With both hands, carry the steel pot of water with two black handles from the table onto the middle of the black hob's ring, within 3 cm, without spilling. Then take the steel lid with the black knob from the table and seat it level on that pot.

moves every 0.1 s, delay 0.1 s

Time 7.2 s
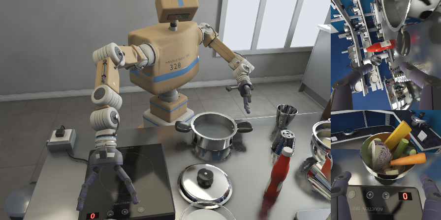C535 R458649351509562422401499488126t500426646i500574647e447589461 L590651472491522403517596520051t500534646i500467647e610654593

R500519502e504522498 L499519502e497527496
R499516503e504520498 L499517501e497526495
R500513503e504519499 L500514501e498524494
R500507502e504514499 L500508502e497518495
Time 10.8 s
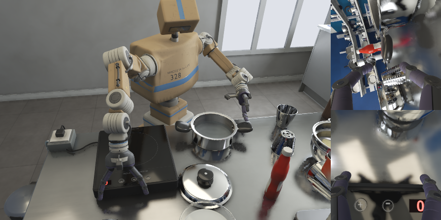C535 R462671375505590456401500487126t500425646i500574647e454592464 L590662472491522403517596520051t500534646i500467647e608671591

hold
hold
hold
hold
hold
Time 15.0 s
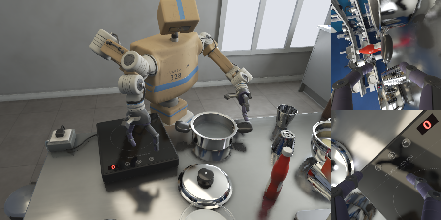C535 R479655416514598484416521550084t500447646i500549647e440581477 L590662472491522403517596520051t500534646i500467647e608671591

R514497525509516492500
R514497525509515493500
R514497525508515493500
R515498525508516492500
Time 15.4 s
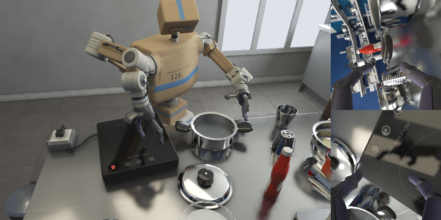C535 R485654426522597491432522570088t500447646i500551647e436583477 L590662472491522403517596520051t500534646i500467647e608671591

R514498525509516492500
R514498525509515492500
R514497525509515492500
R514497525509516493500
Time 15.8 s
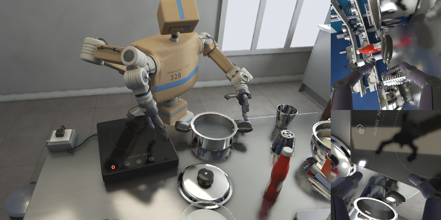C535 R492654435532595496452520585088t500447646i500552647e429588477 L590662472491522403517596520051t500534646i500467647e608671591

R514498525509516493500
R514498525508516492500
R514498525508515492500
R514498526509516492500
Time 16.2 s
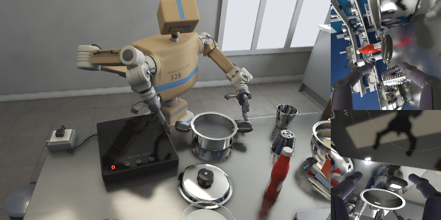C535 R498653445541591498474514596088t500447646i500552647e423594476 L590662472491522403517596520051t500534646i500467647e608671591

R514498525509515493500
R513498523508514493500
R511498519507512494500
R507498514505508496500
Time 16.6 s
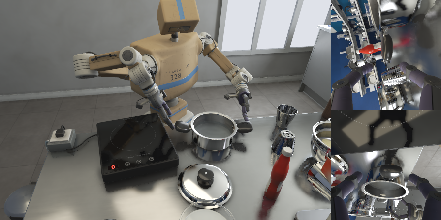C535 R504653454550587499495504600088t500447646i500552647e419602475 L590662472491522403517596520051t500534646i500467647e608671591

R504498510503505497500
hold
hold
hold
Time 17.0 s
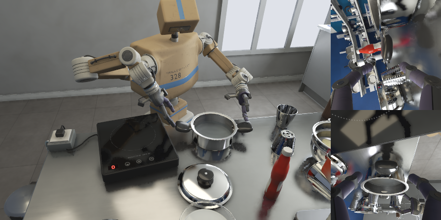C535 R506653457553585499502501600088t500447646i500552647e418606474 L590662472491522403517596520051t500534646i500467647e608671591

R500499502
R500499501
R502499498
R504501492
R507503484
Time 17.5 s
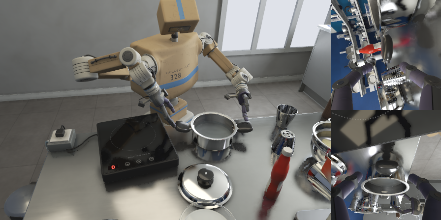C535 R506653456553585499502500600088t500447646i500552647e418605474 L590662472491522403517596520051t500534646i500467647e608671591

R511505476
R515506469
R517508464
R517509464
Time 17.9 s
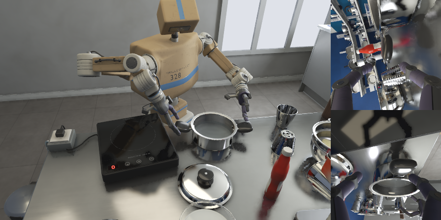C535 R511656445552585499501500600088t500447646i500552647e423600473 L590662472492522403517596520051t500534646i500467647e608671591

R515511468
R511513474
R507516482
R503518491
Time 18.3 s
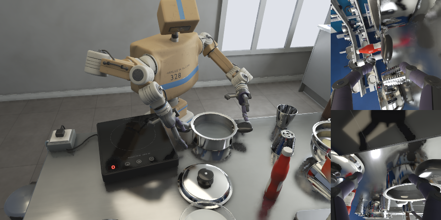C535 R516662432552585499501500600088t500447646i500552647e433596468 L590662472491522403517596520051t500534646i500467647e608671591

R500519497
R497517500
R496513500500501500500
R495507499
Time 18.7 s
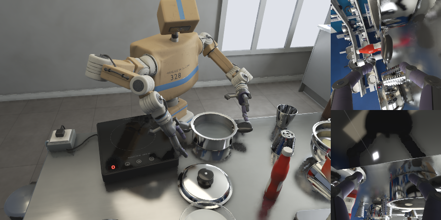C535 R516670430553585499502500600088t500447646i500552647e434600466 L590662472491522403517596520051t500534646i500467647e608671591

R494503497
R493500495
R493499494
R493498493
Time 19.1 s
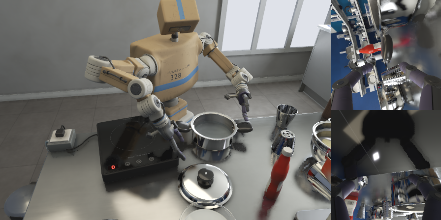C535 R514671428553585499502500600086t500449646i500552647e434601466 L590662472491522403517596520051t500534646i500467647e608671591

R492498493
R492499493t500497500
R493499494t500496500
R494499495
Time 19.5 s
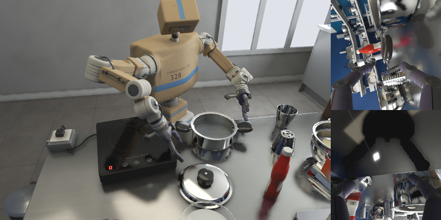C535 R512671425553585499501500600085t500450646i500552647e433601466 L590662472491522403517596520051t500534646i500467647e608671591

R496499497t500495499
Rt500495499
Rt500495499
Rt500496499
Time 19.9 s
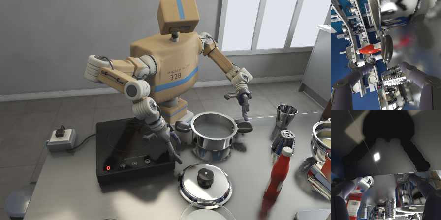C535 R511671424553585499502500600087t500448646i500552647e433601466 L590662472491522403517596520051t500534646i500467647e607671591

R499498501
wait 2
R499495501 L500499501
R500490502t500499500 L499499500
R501483503 L499499498
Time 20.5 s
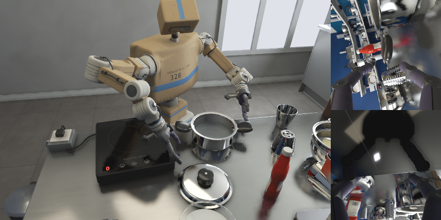C535 R511671424552585499502500600090t500445645i500552647e433601466 L590662472491522403517596520051t500534646i500467647e608671591

R501477505t500502501 L499499497
R500476511t500503501 L500500495499500500500
R499476518 L499501494
R497481528 L499501492
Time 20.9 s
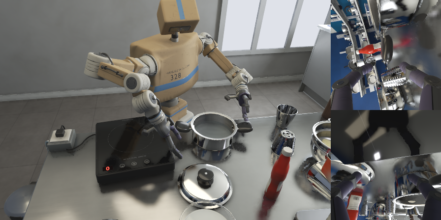C535 R511664426553585498503500600089t500446646i500552647e433598467 L590662470491522403517596520051t500534646i500467647e607670590

R495486535 L499501491
R494491541 L499502490499500499500
R493493544 L498502489
R494496542 L499501489499500500500
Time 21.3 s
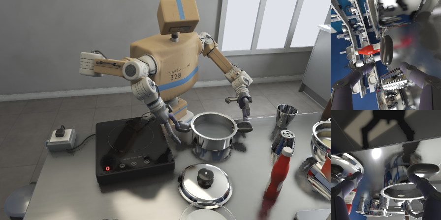C535 R510658438553585498503501600087t500447646i500552647e425599472 L590663466491521403518597519051t500534646i500467647e605670587

R496498539 L499502489
R500503531 L499502489499500500500
R504507523 L499502490499499500500
R508512514 L499501491
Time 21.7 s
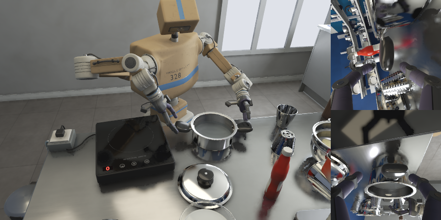C535 R509658453553585498503501600087t500447646i500552647e420604473 L589665461491520402518597518051t500534646i500467647e603669583

R510515507 L499500493499500500500
R510516503 L499500495
R508513502 L500500496
R506509502 L500499498
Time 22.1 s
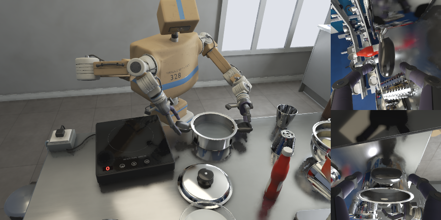C535 R512664456552585499503500600087t500447646i500552647e422604472 L589666457491519402518597517051t500534646i500467647e601668581

R503505501 L500499499
R502501501
hold
hold
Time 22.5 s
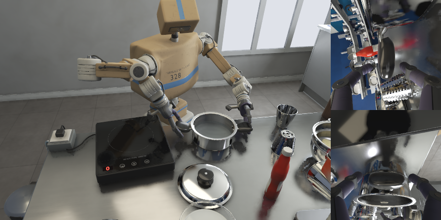C535 R514667456552585499502500600087t500447646i500552647e423604471 L589666456491519402518597517051t500534646i500467647e600667580

hold
hold
hold
R499499500
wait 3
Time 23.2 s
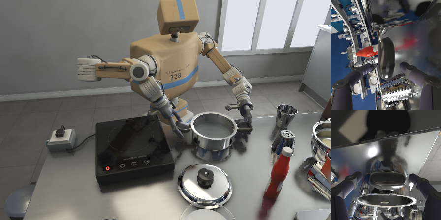C535 R514667456553585499502500600087t500447646i500552647e423604471 L589666456491519402518597517051t500534646i500467647e600667580

R500499503t500504500i500495500 Lt500495500i500505500
R500500504
Lt500495500i500505500
Rt500502500i500495500 Lt500494500i500505500
Rt500502500i500495500 Lt500494500i500505500
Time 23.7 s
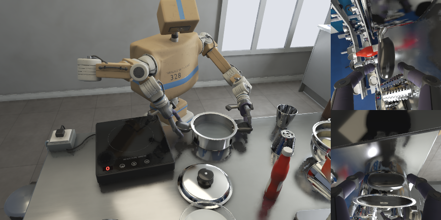C535 R514668457553585499502500600080t500451646i500547647e423604470 L589666456491519402518597517042t500530646i500471647e600667580

Rt500497500i500495500 Lt500494500i500505500
Ri500495500 Lt500494500i500505500
Ri500495500 Lt500494500i500505500
Ri500495500 Lt500494500i500505500
